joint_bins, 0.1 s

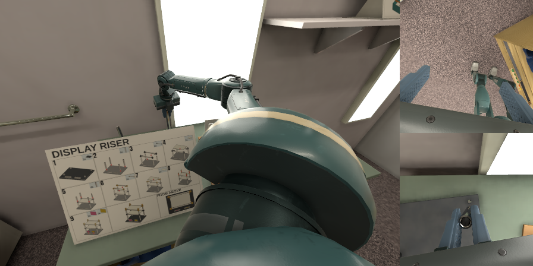R joints 69 71 -72 64 -104 68 29, 516 -618 151, 29 -19 -94, -57 -82 -1, 15. L joints 120 68 -107 107 -76 97 -142, 415 339 300, 0 0 -100, 0 -100 0, 110. Torso joints 480. Base. Head -64 38. Camera 67 -78 570, 34 -70 -62, -90 -44 0

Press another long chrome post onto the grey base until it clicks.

127 128 128 128 128 127 128 0 128 128 128 128 128 128 128 255 128 128 128 128 128 128
